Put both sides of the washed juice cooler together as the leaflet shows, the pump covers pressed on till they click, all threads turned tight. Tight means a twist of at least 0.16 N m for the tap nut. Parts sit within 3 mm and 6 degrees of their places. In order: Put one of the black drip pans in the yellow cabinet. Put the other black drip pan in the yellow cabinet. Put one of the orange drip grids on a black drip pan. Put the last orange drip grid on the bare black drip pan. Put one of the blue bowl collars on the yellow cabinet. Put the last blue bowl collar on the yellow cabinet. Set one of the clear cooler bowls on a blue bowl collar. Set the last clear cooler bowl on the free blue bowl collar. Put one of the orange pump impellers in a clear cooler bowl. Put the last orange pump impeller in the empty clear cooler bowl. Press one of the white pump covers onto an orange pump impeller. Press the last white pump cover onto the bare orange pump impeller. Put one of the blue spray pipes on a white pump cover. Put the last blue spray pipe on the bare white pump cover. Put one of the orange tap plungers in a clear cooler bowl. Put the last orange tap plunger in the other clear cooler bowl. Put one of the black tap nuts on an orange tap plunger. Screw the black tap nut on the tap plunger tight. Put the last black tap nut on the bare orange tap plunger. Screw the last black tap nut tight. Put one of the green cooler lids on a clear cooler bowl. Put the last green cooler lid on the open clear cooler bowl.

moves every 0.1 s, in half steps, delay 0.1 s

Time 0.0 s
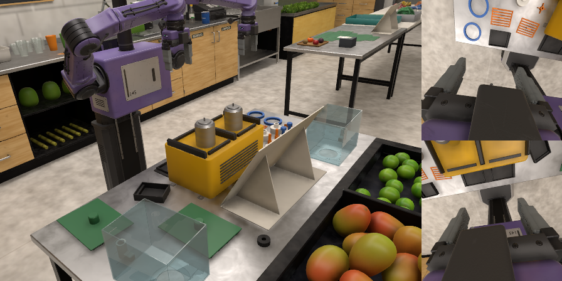C527 R469581562500600500435500424094e401544516 L544592652500600500435500424094e463525631

hold
L500502500
L497508497500502506500
L492520493501504514500e518498513
L486536488503508527500e532496525
L479550485506512536500e547496538
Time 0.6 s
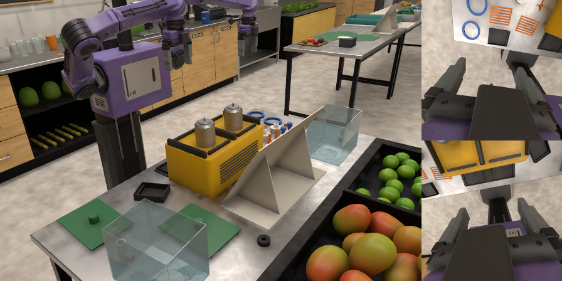C527 R469581562500600500435500424094e401544516 L543594652494600501434497425094e466525633

L473560482508518546500e560498547
L469566478511522552500e572502557
L467566477513528556500e584508568
L471560475515534556500e592516580
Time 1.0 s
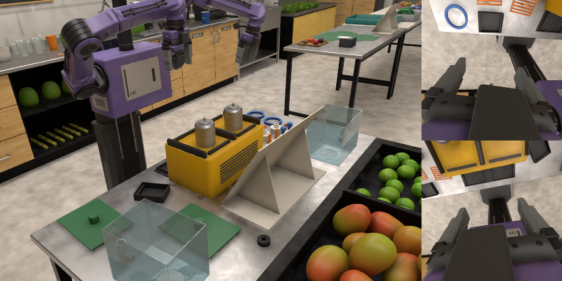C527 R469581562500600500435500424094e401544516 L538604649469595508429482432094e476525640

L478552476517540551500e599528588
L491542479516544543500e601538598
L509532481514546533500e600550602
L527522484510544519500e596562606
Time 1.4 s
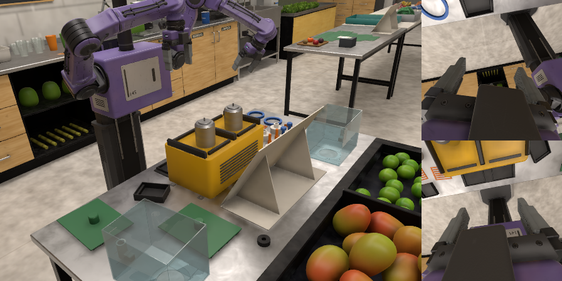C527 R469581562500600500435500424094e401544516 L536611645450582526421469447094e492530654

L549516477507538501500e589572606
L568512461503524479500e580580600
L582506444496504459500e568584593
L589496437488486447500e556584585
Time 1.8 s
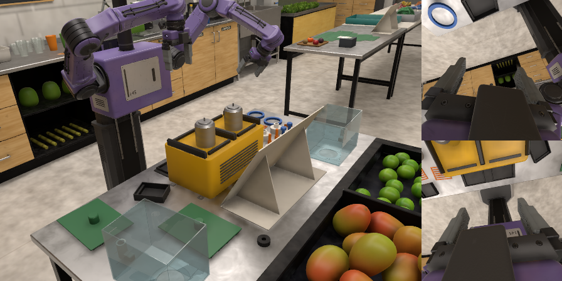C527 R469581562500600500435500424094e401544516 L545614640459584536412474460094e505541669

L592482442479472442500e543580579
L591470452475462444500e534578574
L590462466472454447500e525574566
L582458478471452454500e518568558
